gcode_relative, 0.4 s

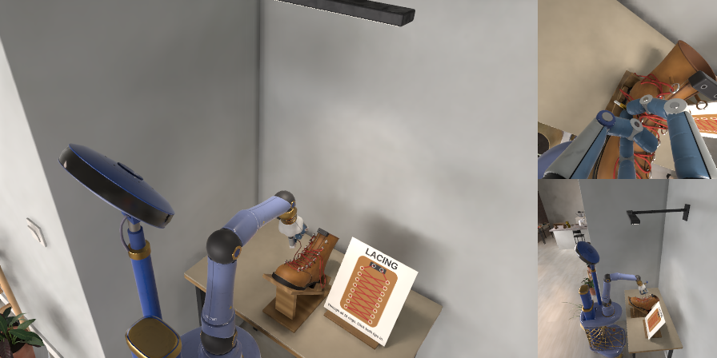R 519 40 1041, 35 1 -93, 0 -100 0, 13, tips 0 27 99, 8 3 133, -7 3 132. Base. Camera -517 -618 2174, 65 50 -57, 62 -79 2

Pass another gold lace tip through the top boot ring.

G91 G1 X4.7 Y-52.6 Z-4.7 A-0.2 B-1.9 C-0.1 S0.0
